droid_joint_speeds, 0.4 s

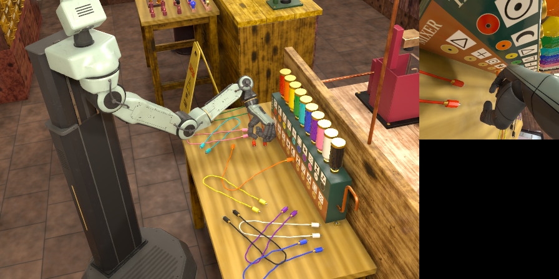R joints -75 41 66 -45 -108 41, 373 539 70, 4 -47 -88, 99 16 -4, 13, tips 22 34 129, 23 79 130, 8 53 90, -13 48 80. Torso joints 573. Base. Camera 1251 -811 1331, -52 60 -61, 78 62 -6

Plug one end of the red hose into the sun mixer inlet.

[-0.24, 0.06, -0.33, -0.29, 0.16, -0.33, 0.89, 0.000, 0.000, 0.000, 0.000, 0.000, 0.000, 0.000, 0.000, 0.000, 0.000, 0.000, 0.000, 0.000, 0.000, 0.000, 0.000]
